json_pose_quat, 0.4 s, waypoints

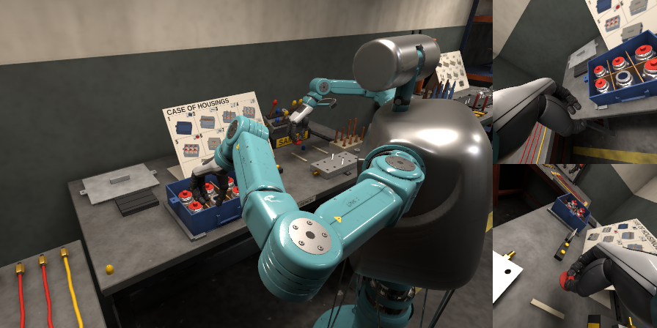R 431 -297 974, 0 -1 -100, 60 80 -1, 4, tips 15 35 124, 21 57 125, 4 53 125. L 468 303 1032, 0 0 -100, -100 0 0, 22, tips 15 -28 124, 21 -65 126, 4 -66 126. Base. Camera 116 828 1463, 39 -80 -47, -90 -44 0
{"right": {"position": [0.431, -0.297, 0.974], "rotation": [0.000, -0.314, -0.949, 0.003], "gripper": 0.004, "thumb": [0.015, 0.035, 0.124], "index": [0.021, 0.057, 0.125], "middle": [0.004, 0.053, 0.125]}, "left": {"position": [0.468, 0.303, 1.032], "rotation": [0.002, -0.707, 0.707, 0.000], "gripper": 0.022, "thumb": [0.015, -0.028, 0.124], "index": [0.021, -0.065, 0.126], "middle": [0.004, -0.066, 0.126]}, "base": [0.000, 0.000, 0.000]}

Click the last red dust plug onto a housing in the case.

{"right": {"position": [0.432, -0.149, 0.977], "rotation": [0.000, -0.339, -0.941, 0.002], "gripper": 0.000, "thumb": [0.017, 0.050, 0.119], "index": [0.020, 0.046, 0.121], "middle": [0.004, 0.049, 0.123]}, "left": {"index": [0.021, -0.066, 0.126]}}
